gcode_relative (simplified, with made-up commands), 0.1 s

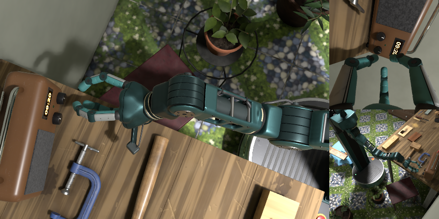R 770 163 94, 95 22 -22, 27 -20 94, 32, tips 0 -24 152, 21 12 152, -21 12 153. Camera 571 227 822, 4 -15 -99, -92 -38 2

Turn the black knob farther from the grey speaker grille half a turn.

G91 G1 X4.3 Y0.7 Z-4.1 A0.0 B0.0 C0.0 S32.2
